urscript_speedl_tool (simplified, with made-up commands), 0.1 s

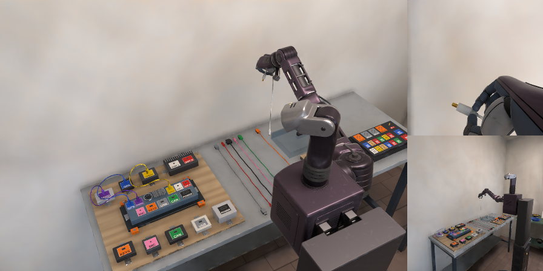R 214 859 1376, 19 86 47, -84 -10 53, 1, tips 15 29 91, 15 47 92, 6 38 53, -9 35 47, -18 35 43. Base. Camera 1311, -4 65 75, 100 6 0

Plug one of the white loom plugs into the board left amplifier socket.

speedl(in_tool([-0.104, 0.026, -0.188, -0.02, -0.01, -0.12]), a=5)
rq_move(255)
set_thumb([0.000, 0.000, 0.000])
set_index([0.000, 0.000, 0.000])
set_middle([0.000, 0.000, 0.000])
set_ring([0.000, 0.000, 0.000])
set_little([0.000, 0.000, 0.000])
set_base([0.000, 0.000, 0.00])
